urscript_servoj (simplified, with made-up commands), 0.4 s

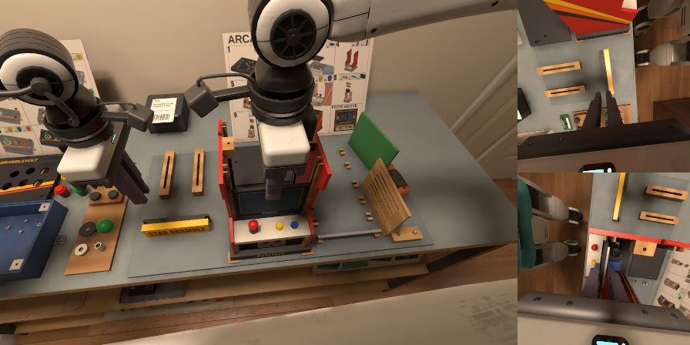R joints 112 26 -102 116 107 -79 -2, 354 -63 208, 0 0 -100, 100 -3 0, 19. L joints 108 45 -112 115 -82 77 -26, 407 188 153, 0 0 -100, -100 3 0, 12. Torso joints 388. Base. Head -8 54. Camera 143 -10 547, 58 -8 -81, -14 -99 0
right: servoj([1.9536, 0.4467, -1.7853, 2.0249, 1.8679, -1.3845, -0.0281])
right: rq_move(216)
left: servoj([1.8885, 0.7919, -1.9533, 2.0067, -1.4257, 1.3386, -0.4505])
left: rq_move(231)
set_torso([0.388])
set_base([0.000, 0.000, 0.0000])
set_head([-0.1390, 0.9421])

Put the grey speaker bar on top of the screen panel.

right: servoj([2.0903, 0.5722, -1.6770, 2.0295, 2.0433, -1.5405, -0.1143])
set_base([0.000, 0.000, 0.0001])
